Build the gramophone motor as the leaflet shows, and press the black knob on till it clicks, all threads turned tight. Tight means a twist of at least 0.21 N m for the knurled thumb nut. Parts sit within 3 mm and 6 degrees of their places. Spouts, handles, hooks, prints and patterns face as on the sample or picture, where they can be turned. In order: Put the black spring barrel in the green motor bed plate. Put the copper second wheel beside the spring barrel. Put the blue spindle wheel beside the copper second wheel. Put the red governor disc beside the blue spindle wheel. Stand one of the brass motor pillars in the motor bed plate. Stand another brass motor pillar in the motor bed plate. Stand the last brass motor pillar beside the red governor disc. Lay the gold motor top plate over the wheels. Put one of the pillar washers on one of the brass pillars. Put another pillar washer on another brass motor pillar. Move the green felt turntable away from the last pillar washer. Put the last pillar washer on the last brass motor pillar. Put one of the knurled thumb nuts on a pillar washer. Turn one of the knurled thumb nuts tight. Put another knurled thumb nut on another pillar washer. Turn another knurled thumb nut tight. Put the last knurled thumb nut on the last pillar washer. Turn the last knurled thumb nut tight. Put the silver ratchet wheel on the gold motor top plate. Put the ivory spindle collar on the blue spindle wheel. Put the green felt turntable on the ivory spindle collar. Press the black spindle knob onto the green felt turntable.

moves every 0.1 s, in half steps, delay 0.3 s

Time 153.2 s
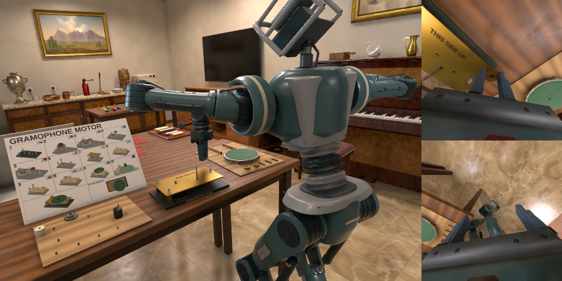C516 R631577568500600500599500487101e697538533 L485596512500600501526499596026e446524448

L455492413498420501500
L457490409499420498500
L461492404499418498500
L461492404498418501500e577568390
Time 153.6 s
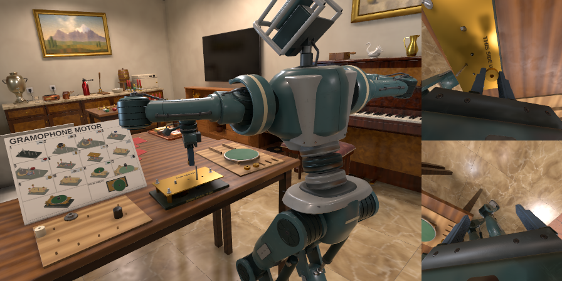C516 R631577568500600500599500487101e697537533 L474594495500600501468499595026e451532423

L461492404498418501500
L461492404498420501500
L462496405497422500500
L467502415497428500500e576512441
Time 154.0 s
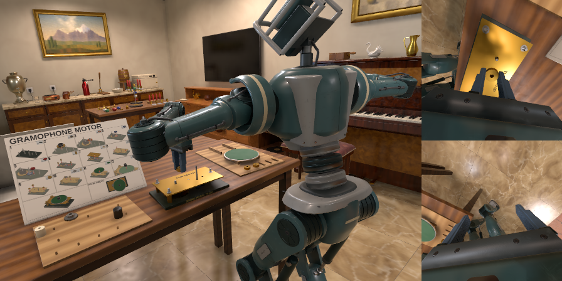C516 R631577568500600500599500487101e697537533 L466592474500600501420499560026e467546399

L476516443498452501500
L486526473498480501500
L495520494
L499506498500500500500
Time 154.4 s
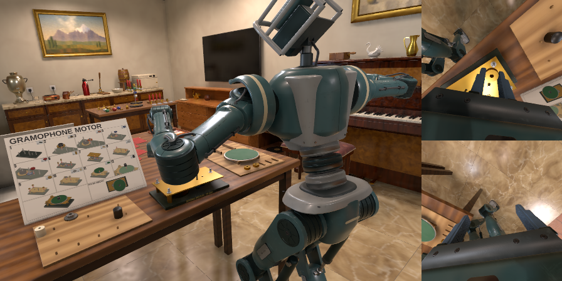C516 R631577568500600500599500487101e697537533 L459593458500600500401500516026e483550387

L500500500
hold
L500500503
L500504510
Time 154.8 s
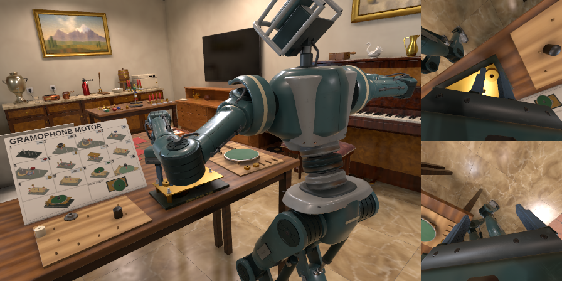C516 R631577568500600500599500487101e697537533 L459596456500600500401500513026e484550386

L502508516
L502510516
L503510510
L501512504
